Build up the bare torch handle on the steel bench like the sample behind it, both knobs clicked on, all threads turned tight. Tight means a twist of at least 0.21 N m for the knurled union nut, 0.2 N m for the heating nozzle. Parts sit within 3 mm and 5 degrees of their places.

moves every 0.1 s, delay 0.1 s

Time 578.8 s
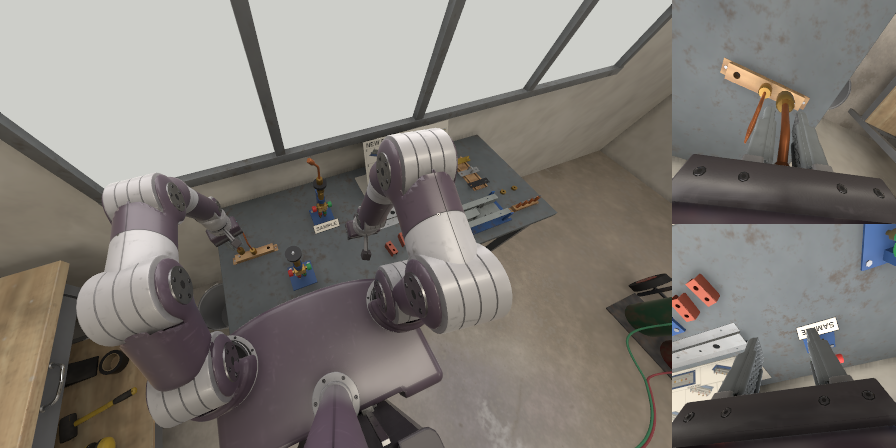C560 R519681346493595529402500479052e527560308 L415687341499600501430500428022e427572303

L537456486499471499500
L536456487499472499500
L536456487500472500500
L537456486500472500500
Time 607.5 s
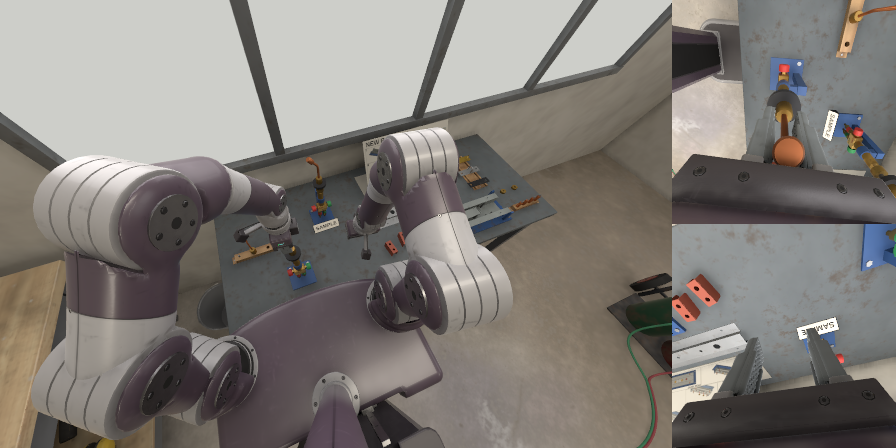C560 R519680346493595529402500479052e527559308 L464655323499600501475499597023e454545280

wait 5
L499500500500500500533
hold
hold
hold
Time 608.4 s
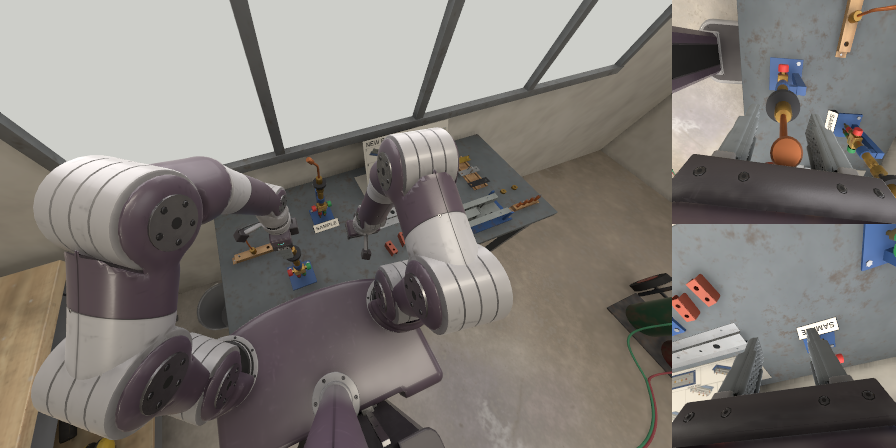C560 R519680346493595529402500479052e527559308 L464655323499600501475499597056e454545280

L500499498
hold
hold
hold
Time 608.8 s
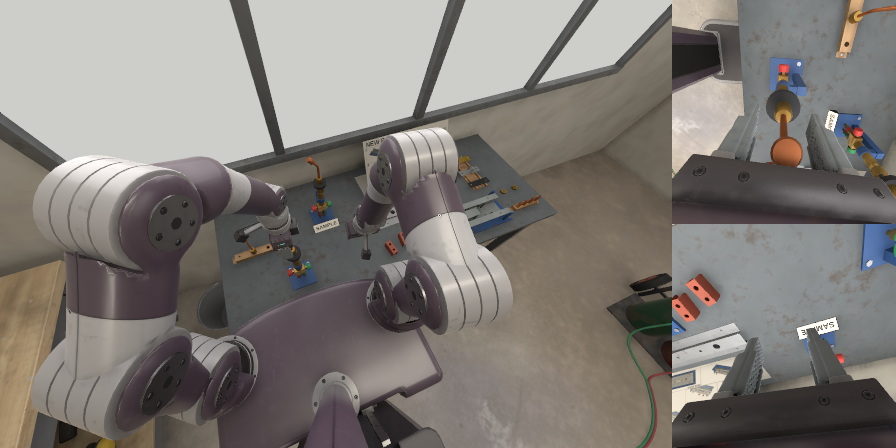C560 R519680346493595529402500479052e527559308 L464655323499600501475499597056e454545280

L499497499
L495487499499501499500
L487478497
L469481492
L453490487500501500500
